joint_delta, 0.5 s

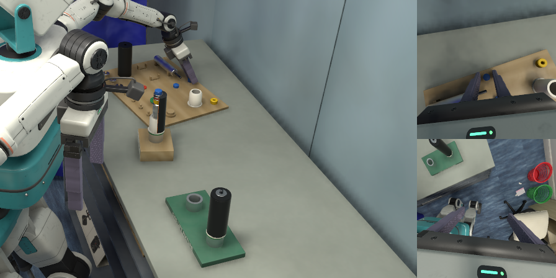R joints 140 63 -96 116 -50 114 -119, 300 -279 1152, 0 0 -100, 0 -100 0, 128. L joints 80 85 -116 46 -54 38 -21, 370 819 788, 39 24 -89, 52 -86 0, 36. Torso joints 332. Base. Camera 557 -1138 1864, -4 83 -56, 99 12 10

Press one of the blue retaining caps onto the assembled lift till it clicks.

R500501500501500500500500 L537527513546418515554465 B500500500
